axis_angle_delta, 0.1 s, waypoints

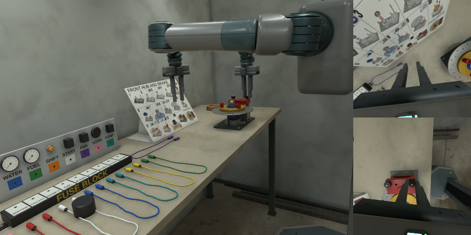R 504 -220 141, 0 0 -100, -100 1 0, 22. L 677 158 184, 0 0 -100, -33 -94 0, 30. Base. Camera -202 1033 394, 70 -67 -24, -71 -70 -9

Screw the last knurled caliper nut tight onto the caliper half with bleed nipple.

right position: -0.1 0.2 0.0; rotation: 0.29 0.29 0.91 0.7; gripper: 3.0
left position: 0.0 0.0 0.0; rotation: -1.00 -0.07 -0.02 0.1
base: 0.0 0.0 0.0
